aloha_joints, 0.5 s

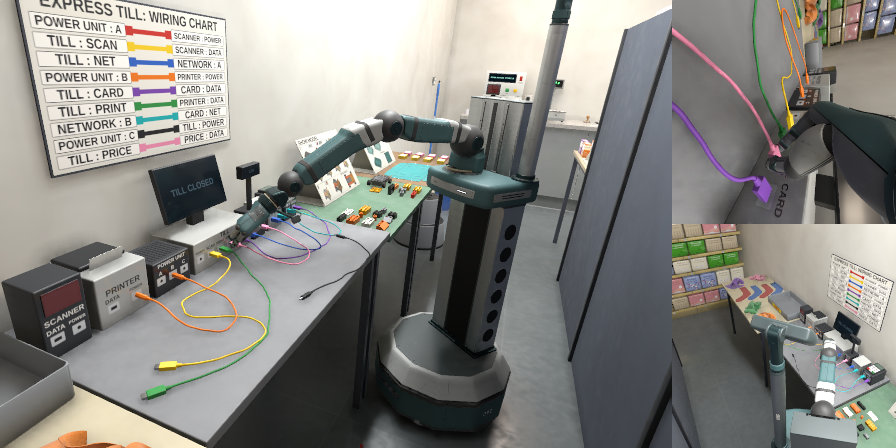R joints 2 74 49 5 -51, 878 -44 847, 38 -48 -79, 80 59 3, 7, tips 17 26 125, 17 51 126, 6 45 63. Torso joints 637. Base. Camera 1171 1051 1343, -46 -81 -36, -88 48 5
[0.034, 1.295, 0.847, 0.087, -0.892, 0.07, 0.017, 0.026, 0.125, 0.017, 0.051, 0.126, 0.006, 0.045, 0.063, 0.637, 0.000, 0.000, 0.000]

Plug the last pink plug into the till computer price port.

[0.038, 1.299, 0.842, 0.085, -0.895, 0.00, 0.019, 0.071, 0.103, 0.026, 0.011, 0.098, 0.006, 0.045, 0.062, 0.637, 0.000, 0.000, -0.001]
